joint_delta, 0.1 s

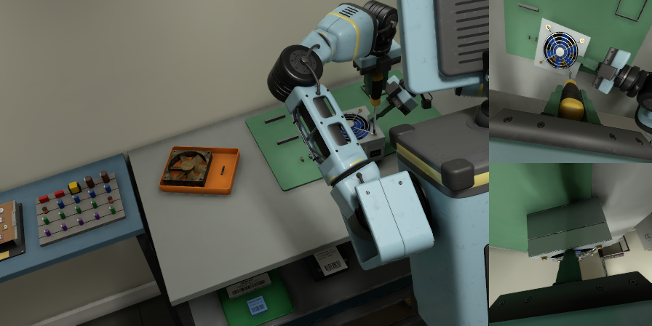R joints 86 25 -69 82 102 -54 -49, 554 22 113, 2 80 -59, -100 2 0, 0. L joints 141 14 -109 85 -61 82 69, 504 44 268, 0 0 -100, 8 -100 0, 31. Torso joints 441. Base. Camera -572 575 1235, 69 -10 -71, -26 -96 -13

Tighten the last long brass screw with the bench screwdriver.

R499497495493496497500500 L504499488501505489592469 B500500500
